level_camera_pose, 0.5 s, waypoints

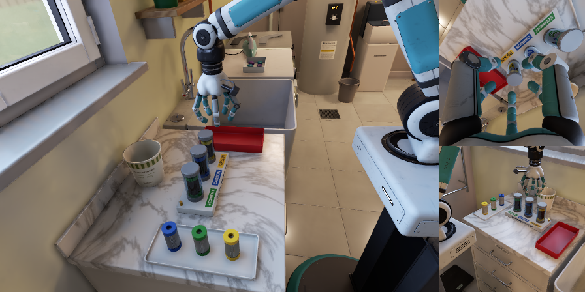R -39 398 711, 0 100 0, -96 0 29, 67, tips 0 -43 145, 39 -13 145, 24 33 145, -24 33 145, -39 -13 145. Base. Camera 650, -5 59 81, 100 8 0
R490599428500600500404500529067t500500500i500500500m500500500r500500500l500500500 B500500500

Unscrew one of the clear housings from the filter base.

R486604432500600500477500597080t500496501i507498502m504506502r497504501l493498502
